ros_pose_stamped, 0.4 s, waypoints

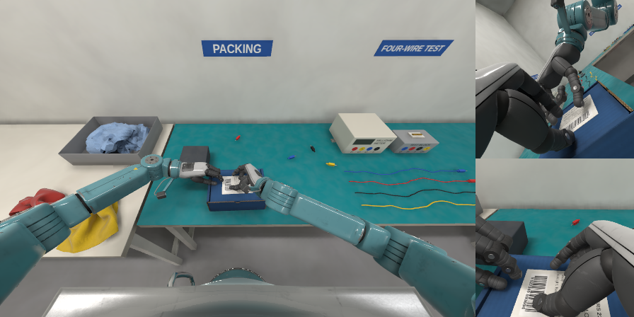R 447 15 108, 13 69 -71, 99 -16 3, 25, tips 14 19 124, 15 74 125, 6 44 74. L 441 73 112, 3 -67 -74, -3 74 -67, 12, tips 15 -25 125, 16 -62 125, 7 -43 74. Base. Head 0 50. Camera 132 0 615, 64 0 -77, 0 -100 0
right_pose: {position: {x: 0.4470, y: 0.0154, z: 0.1078}, orientation: {x: -0.700, y: -0.603, z: -0.299, w: 0.239}}
right_gripper: {position: 0.0254}
right_thumb: {thumb_x: 0.0137, thumb_y: 0.0187, thumb_z: 0.1244}
right_index: {index_x: 0.0151, index_y: 0.0745, index_z: 0.1254}
right_middle: {middle_x: 0.0065, middle_y: 0.0437, middle_z: 0.0739}
left_pose: {position: {x: 0.4413, y: 0.0732, z: 0.1119}, orientation: {x: -0.020, y: 0.933, z: -0.358, w: 0.009}}
left_gripper: {position: 0.0121}
left_thumb: {thumb_x: 0.0147, thumb_y: -0.0254, thumb_z: 0.1251}
left_index: {index_x: 0.0155, index_y: -0.0616, index_z: 0.1252}
left_middle: {middle_x: 0.0066, middle_y: -0.0435, middle_z: 0.0740}
base: {forward: 0.0000, left: 0.0000, turn_left: 0.000}
head: {pan: -0.001, tilt: 0.880}

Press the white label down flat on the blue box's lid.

right_pose: {position: {x: 0.4428, y: 0.0285, z: 0.0934}, orientation: {x: -0.671, y: -0.635, z: -0.288, w: 0.252}}
right_gripper: {position: 0.0228}
right_thumb: {thumb_x: 0.0145, thumb_y: 0.0200, thumb_z: 0.1248}
right_index: {index_x: 0.0151, index_y: 0.0725, index_z: 0.1254}
right_middle: {middle_x: 0.0064, middle_y: 0.0436, middle_z: 0.0740}
left_pose: {position: {x: 0.4408, y: 0.0799, z: 0.1003}, orientation: {x: -0.020, y: 0.934, z: -0.357, w: 0.008}}
left_gripper: {position: 0.0145}
left_thumb: {thumb_x: 0.0143, thumb_y: -0.0236, thumb_z: 0.1261}
left_index: {index_x: 0.0159, index_y: -0.0609, index_z: 0.1252}
left_middle: {middle_x: 0.0065, middle_y: -0.0434, middle_z: 0.0735}
